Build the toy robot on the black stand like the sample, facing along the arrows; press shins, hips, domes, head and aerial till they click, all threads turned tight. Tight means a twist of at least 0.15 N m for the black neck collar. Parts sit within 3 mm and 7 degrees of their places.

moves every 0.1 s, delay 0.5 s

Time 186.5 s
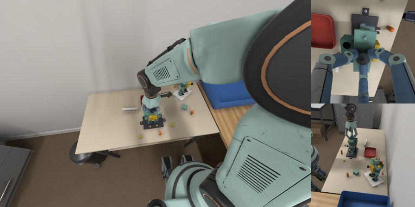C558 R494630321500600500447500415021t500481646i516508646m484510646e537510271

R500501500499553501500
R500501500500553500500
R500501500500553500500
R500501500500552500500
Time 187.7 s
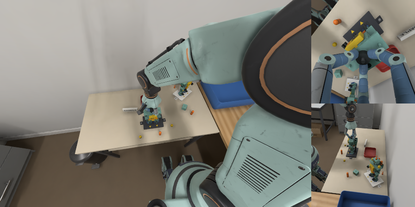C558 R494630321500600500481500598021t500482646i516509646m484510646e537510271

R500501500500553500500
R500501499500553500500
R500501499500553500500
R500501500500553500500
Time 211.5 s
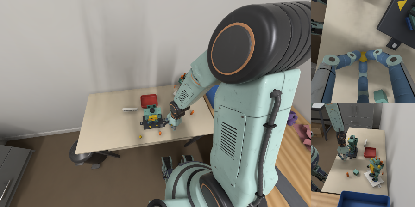C558 R528663314500600500491500600012t500486646i512507646m488507646e540518287

R475456504499495500500
R466461506499493500500
R459469507499491500500
R455475507499490500500
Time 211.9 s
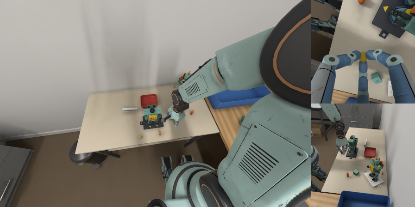C558 R527643314500600501491499600012t500486646i512507646m488507646e547507266

R451484508499490500500
R449493508500489501500
R452505508500490501500
R460514507500492501500
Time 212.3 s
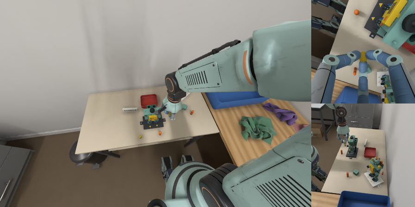C558 R512623316500600500480500598012t500486646i512507646m488507646e548505259

R474519504500495501500
R490518501500498501500
R498511501
hold
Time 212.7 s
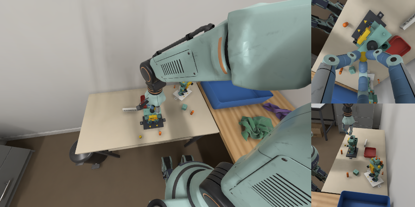C558 R491620319501600500466500594012t500486646i512507646m488507646e540508266

R500501500
Ri491495496m510494495
hold
R501501500
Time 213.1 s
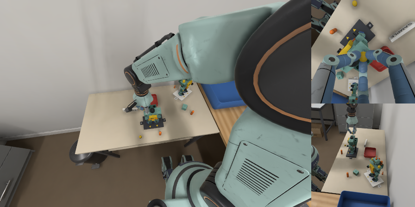C558 R484626320500600499461501592012t500486646i512507646m488507646e534511271

R501502500499500499500
R500503500
R499503500500500500500
R500504500
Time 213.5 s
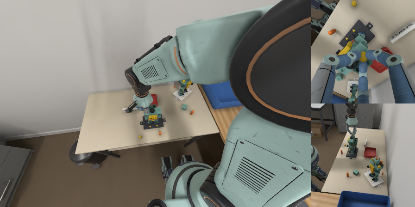C558 R484627320500600500461500592012t500487646i512507646m488507646e534511271

R500504500
R500504500
R500504500
hold
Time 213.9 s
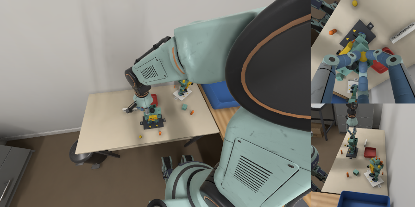C558 R484628320500600499461501592012t500487646i512507646m488507647e533511272

hold
hold
R500502500t500515492i484490490m517489489
R500504500t500522486i474484481m526484480
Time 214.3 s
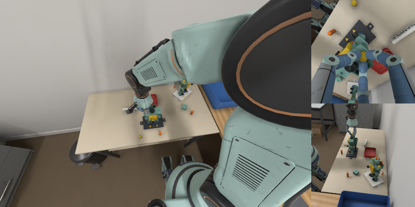C558 R484630320500600499461501592012t500487646i512507646m488507647e533512273

R501505500t500524484i472484478m528483477
R502507500i473484479
R502508500t500523485m528483478
R503509500t500523486
R503509500t500522486i472484478
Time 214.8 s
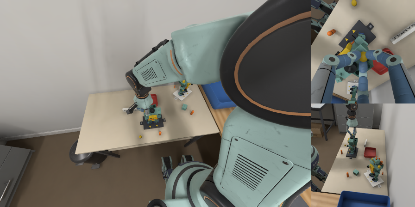C558 R484630320500600499461501592011t500487646i512507646m488507646e533512273

R502508500
R501506500
R500504500
R500501500
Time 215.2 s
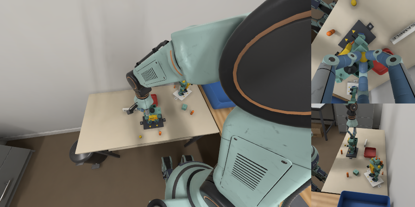C558 R484631320500600500461500592010t500488645i512507645m489507646e533512273

R500500500
R500500500
hold
hold
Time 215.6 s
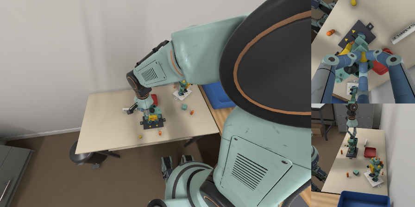C558 R484630320500600499461501592010t500488645i512506645m489507646e533512273

Rt500512494i485491491m516491491
Rt500501500i499500500m501500500
Rt500498500i502501500m498501500
Rt500496500i503502500m497502500
Rt500493500i505503500m494503500
R500500500t500492500i506504500m494503500
Rt500495501i504503501
Rm498501500
hold
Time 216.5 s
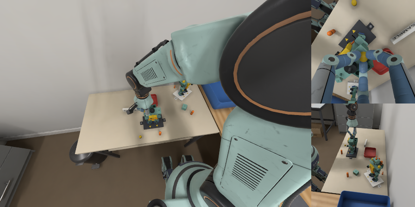C558 R484630320500600499461501592016t500485646i514508646m486508646e533512273

hold
R500492500t500499500i501500500m499500500
R499483498
R496477488500504500500
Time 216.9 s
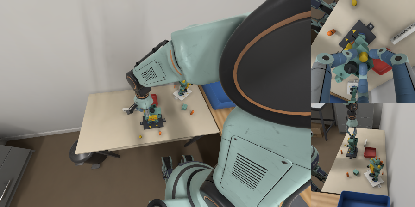C558 R485630320500600499461501592029t500478647i519511647m481511646e533512273

R491477478500508500500
R487492467500511500500
R485512462500513500500
R485527464500512500500
R487536470500510500500
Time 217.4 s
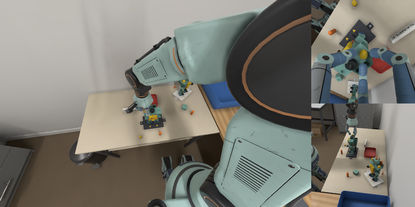C558 R484625319500600499462501593030t500477647i520512647m480511646e535510269

R490542476500509500500
R493545482500507500500
R495547488500504501500
R497549493499502501500
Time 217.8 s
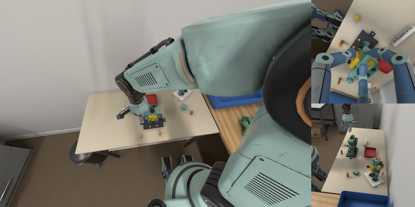C558 R479625305500600500478500598031t500477647i520512647m480511646e534509265

R499546497
R501541499
R501529500
R500518500
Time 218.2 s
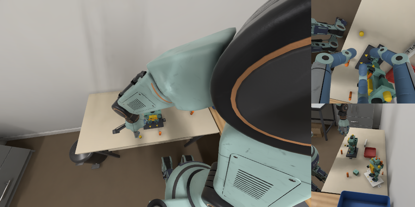C558 R475646294501600500491500600031t500477647i520512647m480511646e522514271

R500509500
hold
hold
hold
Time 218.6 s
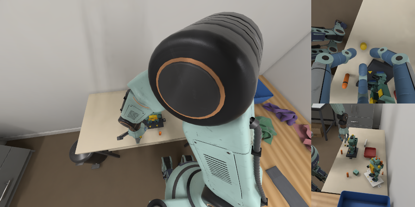C558 R475662293501600499491501600031t500477647i520512647m480511646e512523279

R500506500501500500500
R500512500
R500513500
R500510501
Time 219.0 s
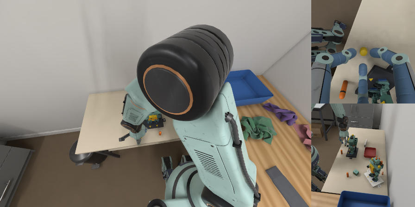C558 R475666293500600499491501600031t500477647i520512647m480511646e510524280

R500505501
R500502500
hold
hold
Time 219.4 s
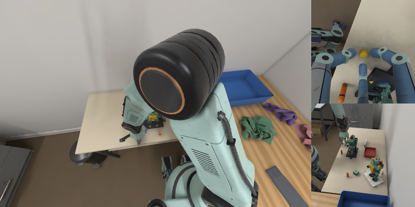C558 R475670293500600500491500600031t500477647i520512647m480511646e508527281

Rt500506500i495497500m505498500
Rt500512500i489494500m510495500
Rm510495500
Rt500504498i495497497m505497498
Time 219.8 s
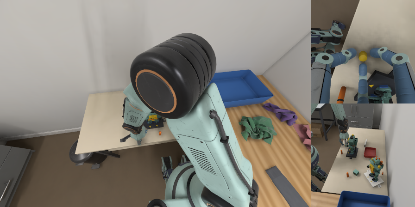C558 R475671294500600500491500600031t500477647i520512647m480511646e507528282

Rt500506497i492495495m508495496
R500500500t500508495i489494493m511494493
hold
hold
R501490500m509494495
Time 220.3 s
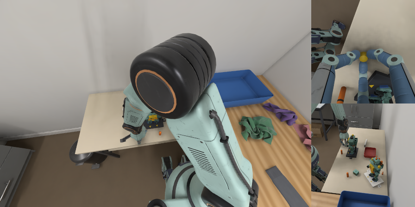C558 R475671294500600500491500600014t500486647i513508647m487508647e507528282

R503479501500501500500
R510468502500502500500t500507497
R518461504500502500500
R524459505500503500500
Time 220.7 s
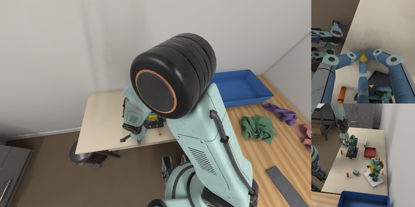C558 R475671294500600500491500600012t500487646i513507646m488507646e507528282

R529459506499504499500
R531459507499504499500
R530460509500504499500
R528461516500505499500
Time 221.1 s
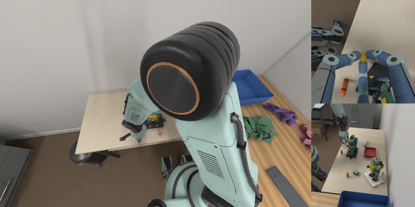C558 R478661294500600500493500600012t500487646i513507646m487507646e517519276

R526462524500505499500
R521466532500505499500
R517471538500506498500
R514480541500506498500
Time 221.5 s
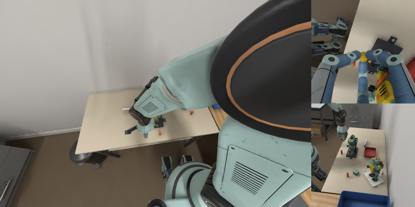C558 R491640298500600500499500600012t500486646i513507646m487507646e535509266

R511489539500505499500
R506503526500503499500
R503512511
R501511503
